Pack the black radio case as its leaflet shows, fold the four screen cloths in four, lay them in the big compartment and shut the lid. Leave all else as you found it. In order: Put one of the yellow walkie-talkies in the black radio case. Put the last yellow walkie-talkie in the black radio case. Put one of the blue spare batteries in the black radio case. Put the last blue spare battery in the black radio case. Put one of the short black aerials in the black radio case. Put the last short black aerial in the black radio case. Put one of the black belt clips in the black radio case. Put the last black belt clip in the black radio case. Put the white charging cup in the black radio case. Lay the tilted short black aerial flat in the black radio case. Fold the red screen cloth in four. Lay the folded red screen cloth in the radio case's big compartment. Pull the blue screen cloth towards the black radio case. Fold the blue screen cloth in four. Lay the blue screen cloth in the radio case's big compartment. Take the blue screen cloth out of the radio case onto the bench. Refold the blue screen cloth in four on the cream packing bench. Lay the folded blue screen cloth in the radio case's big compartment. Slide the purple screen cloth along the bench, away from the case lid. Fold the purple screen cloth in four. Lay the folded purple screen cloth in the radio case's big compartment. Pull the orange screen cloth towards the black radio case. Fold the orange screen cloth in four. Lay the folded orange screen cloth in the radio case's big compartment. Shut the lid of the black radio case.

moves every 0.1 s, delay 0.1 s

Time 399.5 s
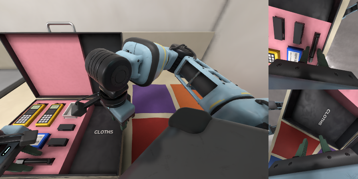C542 R487578289500600500429500571040e544539339 L421591263500600500501500400027e381548197 E460542

L500505500
L500504500
L500500500
hold
hold
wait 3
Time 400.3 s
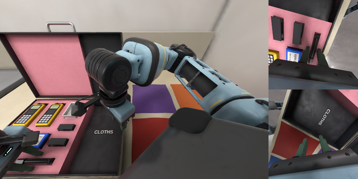C542 R487578289500600500429499571040e544539339 L421592263500600500501500400027e381549197 E460542

hold
L500499500500500500473
hold
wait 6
L500500499
hold
